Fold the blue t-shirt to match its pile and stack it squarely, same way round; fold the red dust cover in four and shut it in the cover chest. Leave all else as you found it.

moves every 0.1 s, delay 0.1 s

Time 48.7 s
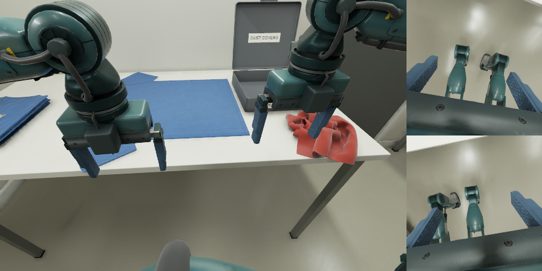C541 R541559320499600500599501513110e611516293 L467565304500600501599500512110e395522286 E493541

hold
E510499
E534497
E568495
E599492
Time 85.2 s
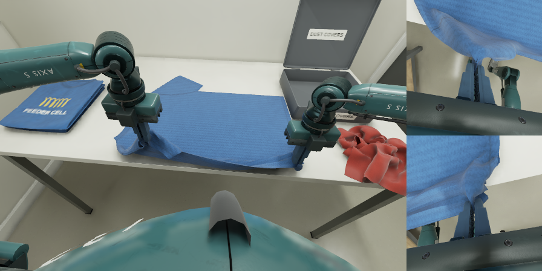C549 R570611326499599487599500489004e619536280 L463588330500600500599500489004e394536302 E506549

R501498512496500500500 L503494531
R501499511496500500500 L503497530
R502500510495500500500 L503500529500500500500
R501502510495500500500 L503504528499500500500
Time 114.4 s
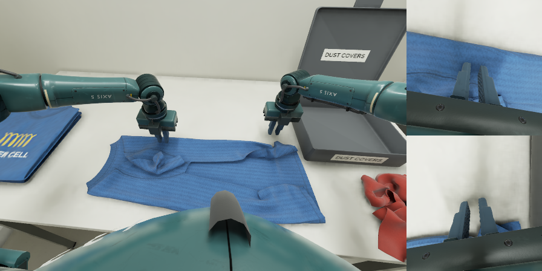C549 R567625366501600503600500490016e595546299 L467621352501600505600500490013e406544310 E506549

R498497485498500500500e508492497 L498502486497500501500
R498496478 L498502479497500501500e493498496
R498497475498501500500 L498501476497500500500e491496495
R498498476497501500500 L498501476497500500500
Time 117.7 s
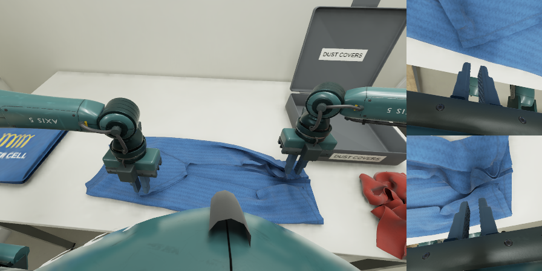C549 R563610316499598482599499490016e618533282 L462610302498598482600500490013e391539299 E506549

L501500500 B494499456
B493499445
B492498436
B491498430
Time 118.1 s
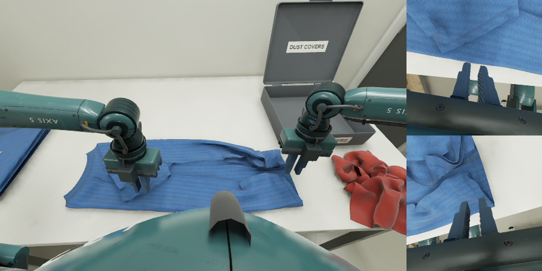C549 R563610316499598482599499490016e617533284 L462610302498598482600500490013e389539297 E506549

B490498427
B490498426
B491498427
B491498432
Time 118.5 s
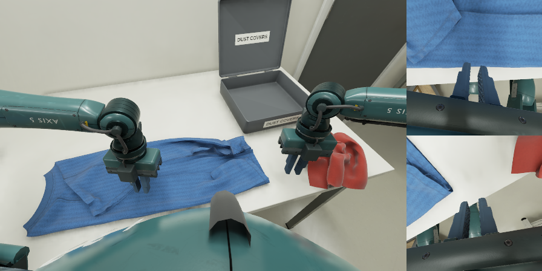C549 R563610316499598482599500490016e617533284 L462610302498598482600500490013e389539297 E506549

B492498438
B493499447
B495499459
B496499470
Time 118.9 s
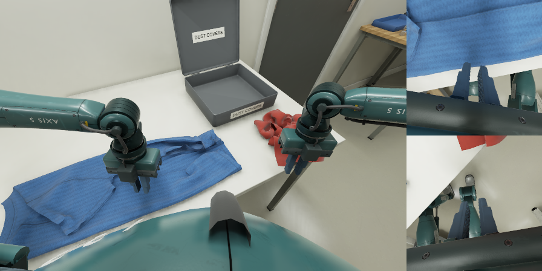C549 R563610316498598482599500490016e617533283 L462610302498598482600501490013e390539298 E506549

B498499484
hold
hold
R497499500501499500528 L501499504501499500531 B500500500
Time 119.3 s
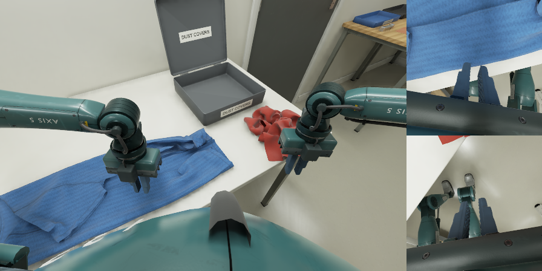C549 R563610316499598482599500490016e618533281 L462610302498598482600500490013e391539300 E506549

R495497500502498500500 L504497507501498500500
R491496500504497500500 L507496512502497500500
R487495500505496501500 L508495517503495500500
R484494500506494501500 L510494522504494500500
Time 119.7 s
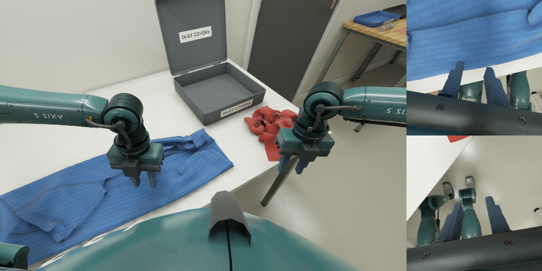C549 R559608316499599487600500494044e618532281 L464609308499599485600501495042e393539301 E506549

R482494500508493501500 L512494524505493500500
R481495501508493501500 L513496526505493501500
R480496501508493501500 L514497526505493501500
R480497502508493501500 L514497526506492500500
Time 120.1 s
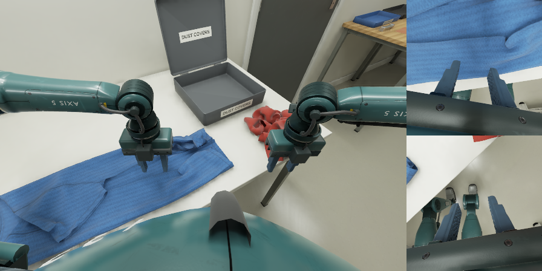C549 R552606317499600497600501504044e616531283 L469607317499600491600502504044e397538305 E506549

R480498503508493501500 L513498526506492500500
R481499503508493501500 L513499525505493500500
R481499503508493501500 L514499525505493500500e516497510
R481499503508493501500 L514499525505493500500e516497510
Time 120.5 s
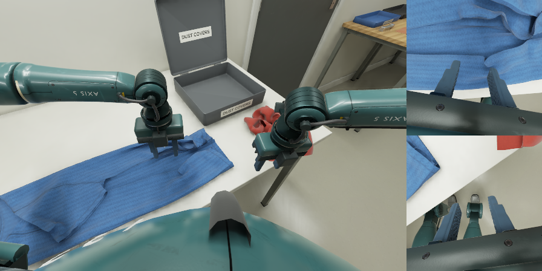C549 R543606318497600510599501515044e613531287 L475606328499600499599501516044e404538309 E506549

R480500504508492501500 L514500525506493500500e516499509
R481501504508493502500e490498508 L513501525505493501500e518498510
R482501505508493502500 L513502524505493502500e519500510
R481503506508493503500 L514503524505493502500e520501509
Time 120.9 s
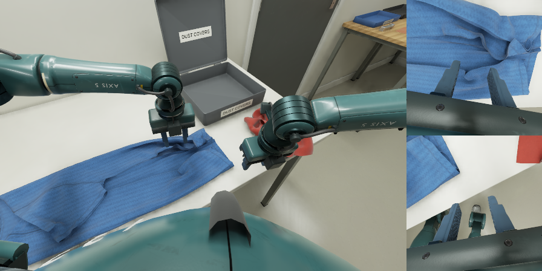C549 R535606319494597521597500526044e608530291 L482606340498600506596500527044e411536313 E506549

R481506506507493503500 L514506524504493501500
R481508506507492503500 L514508524504493501500
R481509508507492504500 L514510523504493501500
R481511508507493504500 L514512523505493502500
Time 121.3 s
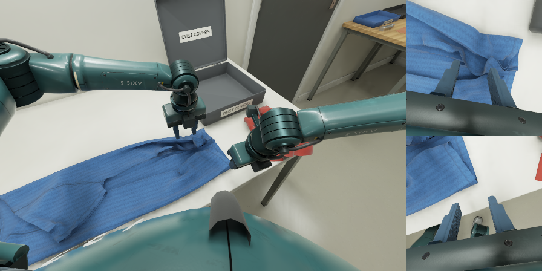C549 R526609322487594531593501537044e604532294 L488609350495599511593501537044e421538317 E506549

R482512508507494503500 L514512523505493502500
R484511507507494502500 L512510520504495501500
R487510506506495502500 L510509516503496501500
R490507504504496502500 L507507511502496501500
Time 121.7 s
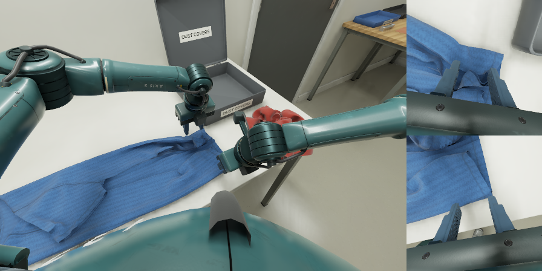C549 R519614326480590539589500546044e600538297 L494614359491598516589501546044e431541319 E506549

R494505503502497502500 L505505507502497500500
R497502502 L503503504
hold
R500500500
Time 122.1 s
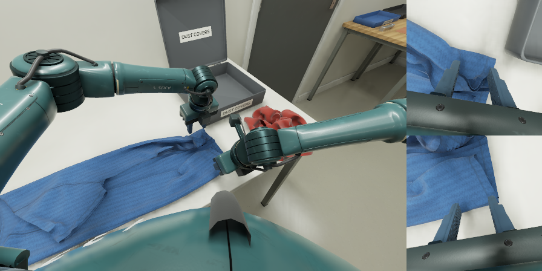C549 R517616327477588540587501549044e599540298 L496616362490598518587500549044e436543320 E506549

hold
R500501500
R500503501 L500503500
R499506503 L500507500
R499509504501500499500 L501510500
R499511504 L502510501
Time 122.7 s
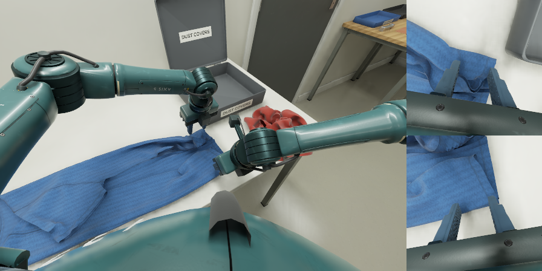C549 R516617328477588540587501549044e598541298 L496617362490598518587500549044e436544320 E506549

R499511504 L502511500
R499511505 L501512500
R499510504 L501510500501501500500
R499507503 L501507500
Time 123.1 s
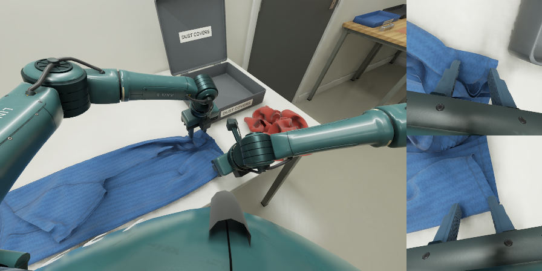C549 R516622330478588541587499549044e596545299 L496623362490598518587500549044e438547320 E506549

R499504502 L501504500
hold
hold
hold
